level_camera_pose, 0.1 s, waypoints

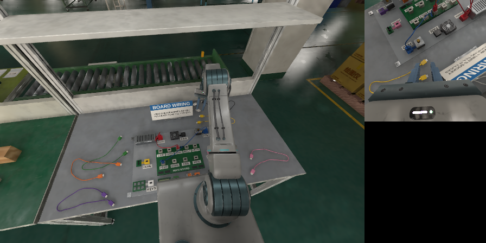R 121 683 638, -17 83 -53, -95 0 31, 27. Base. Camera 803, 0 79 61, 100 0 0
R530671410483583447405500531027 B500500500

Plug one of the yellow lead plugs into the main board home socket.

R537672412463577447418500557027
